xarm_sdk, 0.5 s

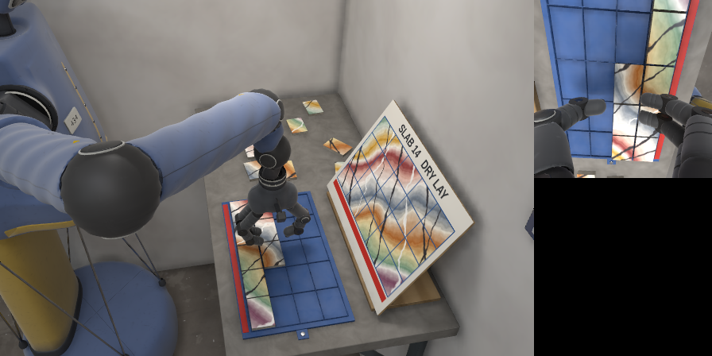R 621 -316 889, 0 0 -100, -100 -8 0, 49, tips 0 -37 159, 15 35 161, -15 35 161. Base. Camera 538 -1137 1810, 6 74 -66, 100 -10 -1
arm.set_servo_cartesian([621.0, -316.0, 888.8, -179.9, 0.2, -85.5])
arm.set_gripper_position(275)
arm.move_thumb(0.0, -36.8, 158.9)
arm.move_index(15.2, 35.0, 160.6)
arm.move_middle(-15.2, 35.0, 160.6)
base.move(0.0, 0.0, 0.0)

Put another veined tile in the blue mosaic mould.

arm.set_servo_cartesian([654.2, -175.1, 892.9, -180.1, 0.1, -85.5])
arm.set_gripper_position(271)
arm.move_thumb(0.0, -35.7, 158.9)
arm.move_index(15.2, 35.0, 161.0)
arm.move_middle(-15.2, 35.0, 161.0)
